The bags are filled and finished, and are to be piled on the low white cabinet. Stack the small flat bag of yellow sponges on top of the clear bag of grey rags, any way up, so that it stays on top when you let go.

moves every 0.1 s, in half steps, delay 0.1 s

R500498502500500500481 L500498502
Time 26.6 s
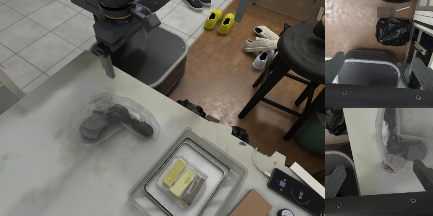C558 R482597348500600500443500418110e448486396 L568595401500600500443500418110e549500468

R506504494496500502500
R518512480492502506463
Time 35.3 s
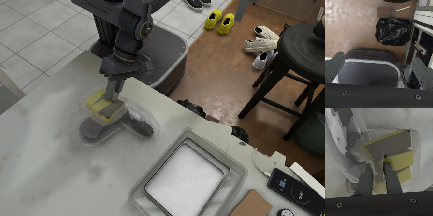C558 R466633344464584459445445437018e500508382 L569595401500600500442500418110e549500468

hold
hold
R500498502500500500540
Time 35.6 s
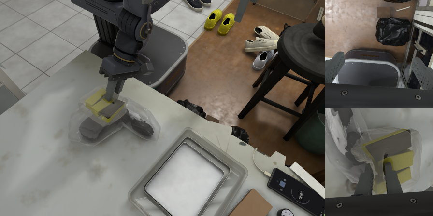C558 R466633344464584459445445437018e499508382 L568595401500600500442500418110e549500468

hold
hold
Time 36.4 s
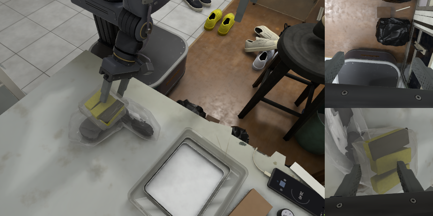C558 R466633344464584459445446437058e500508382 L568595401500600500442500418110e549500468

R510482514
R515466522500500500524
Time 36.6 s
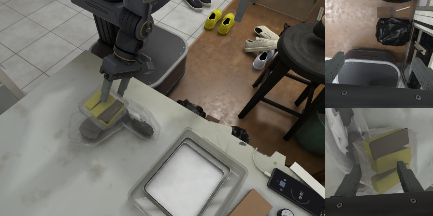C558 R467631345464584459445446437058e500506385 L568595401500600500442500418110e549500468

R519448524
R519436524498500500540
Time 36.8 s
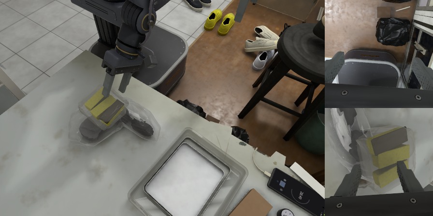C558 R469628347464584459445446437060e500504388 L569595401500600500442500418110e549500468

R517430522498500500538
R515432522500500500528
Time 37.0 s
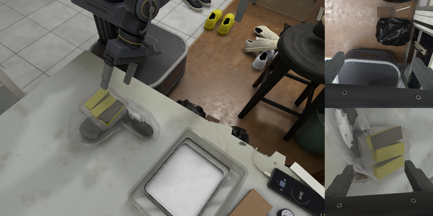C558 R471620349464584458445445437089e498498394 L569595401500600500442500418110e549500468

R512446518
R508466512
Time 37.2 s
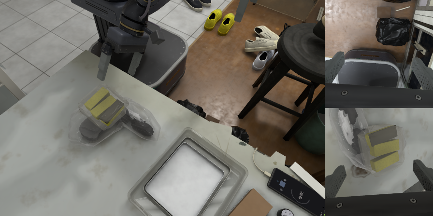C558 R473613351465584459445446437110e488491398 L568595401500600500442500418110e549500468

R504484506
R500494502
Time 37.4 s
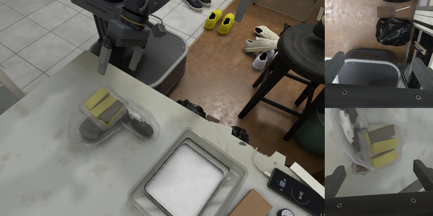C558 R474610352464584459445445437110e482488400 L568595401500600500442500418110e549500468

hold
hold
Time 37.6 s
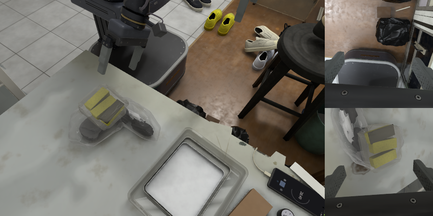C558 R474610352464584459445445437110e482488401 L569595401500600500442500418110e549500468

hold
hold
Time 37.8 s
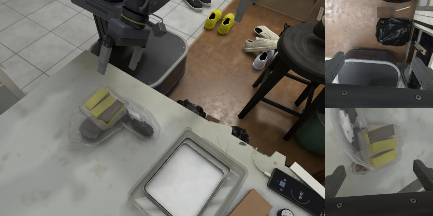C558 R474610352464584459445445437110e482488401 L569595401500600500442500418110e549500468

hold
hold
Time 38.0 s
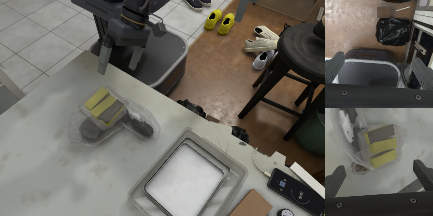C558 R474610352464584459445445437110e482488400 L569595401500600500442500418110e549500468

hold
hold
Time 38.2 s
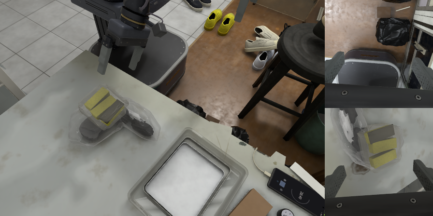C558 R474610352464584459445445437110e482488400 L568595401500600500442500418110e549500468

done
